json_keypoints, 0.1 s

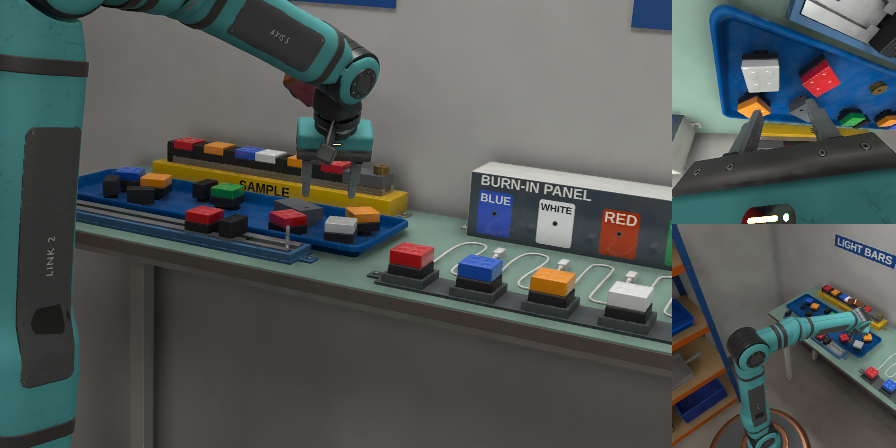R 721 -58 86, 41 23 -88, -48 88 1, 60. Camera -712 -676 453, 89 37 -26, 40 -92 5
{"arm": {"points": [672.6, -85.6, 192.4, 740.4, -93.4, 86.0, 702.5, -23.3, 86.5]}}

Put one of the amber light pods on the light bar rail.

{"arm": {"points": [723.1, -136.7, 182.7, 791.3, -131.1, 76.4, 739.9, -70.1, 76.6]}}
